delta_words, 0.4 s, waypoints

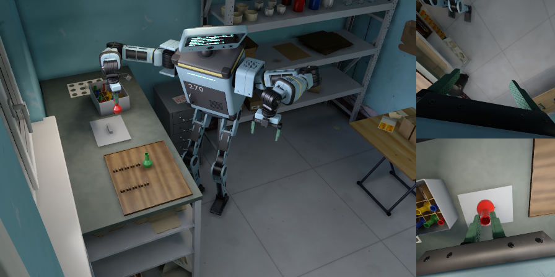R -475 1173 1733, 0 100 0, 47 0 -88, 22. L 309 1114 1389, 0 100 0, 90 0 -43, 110. Base. Camera 1376, 2 64 77, 100 -3 0

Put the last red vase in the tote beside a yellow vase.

R left 23 down 1 away 145 tipaway 0 close 22 L down 1 tipaway 0 B500500500
